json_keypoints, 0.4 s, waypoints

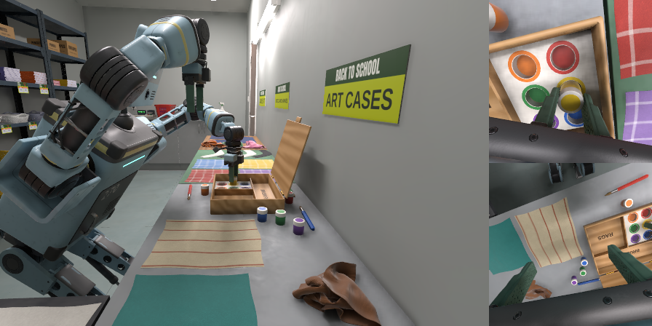R 425 -77 378, 0 0 -100, 0 100 0, 110. L 516 274 50, 0 0 -100, 34 94 0, 34. Base. Camera 601 -861 398, -3 97 -23, 100 3 2
{"right": {"points": [425.3, -77.5, 498.3, 425.2, -142.3, 378.3, 425.5, -12.3, 378.4]}, "left": {"points": [515.8, 273.8, 169.5, 524.8, 299.1, 49.6, 506.5, 248.6, 49.5]}, "base": [0.0, 0.0, 0.000]}

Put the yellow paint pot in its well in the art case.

{"left": {"points": [515.7, 273.7, 161.7, 524.4, 297.9, 41.7, 506.9, 249.6, 41.7]}}
